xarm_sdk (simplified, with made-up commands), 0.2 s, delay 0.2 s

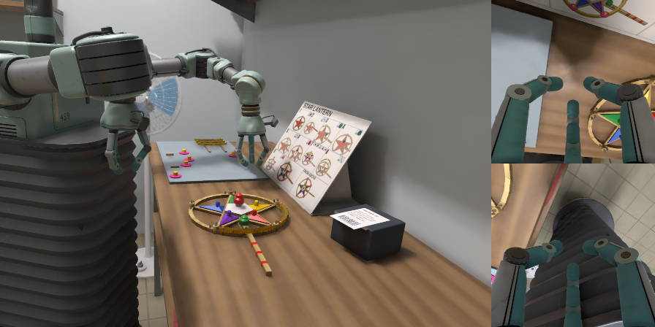R 267 -60 149, 0 0 -100, -89 -46 0, 31, tips 0 -24 147, 20 12 146, -21 12 146. L 511 314 87, 10 1 -100, 95 -30 9, 33, tips 0 24 147, 21 -12 146, -21 -12 147. Base. Camera 698 -838 418, -17 94 -28, 98 19 6
right.set_servo_cartesian([266.9, -60.4, 148.6, 179.9, -0.1, -62.4])
right.set_gripper_position(188)
right.move_thumb(0.0, -23.8, 146.7)
right.move_index(20.5, 11.8, 146.5)
right.move_middle(-20.5, 11.8, 146.2)
left.set_servo_cartesian([511.4, 314.1, 87.4, 174.9, -2.1, 72.5])
left.set_gripper_position(195)
left.move_thumb(0.0, 24.4, 146.8)
left.move_index(20.6, -12.0, 146.2)
left.move_middle(-21.2, -12.3, 146.6)
base.move(0.0, 0.0, 0.0)

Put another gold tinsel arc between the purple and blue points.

right.set_servo_cartesian([266.9, -60.5, 148.7, 180.0, -0.1, -62.4])
right.move_index(20.0, 12.1, 146.4)
right.move_middle(-20.1, 11.9, 146.2)
left.set_servo_cartesian([451.7, 415.4, 86.9, 176.7, -2.0, 62.1])
left.set_gripper_position(193)
left.move_thumb(0.0, 25.0, 146.6)
left.move_index(20.9, -11.9, 146.2)
left.move_middle(-21.3, -12.0, 146.1)
base.move(-0.1, 0.2, 0.0)
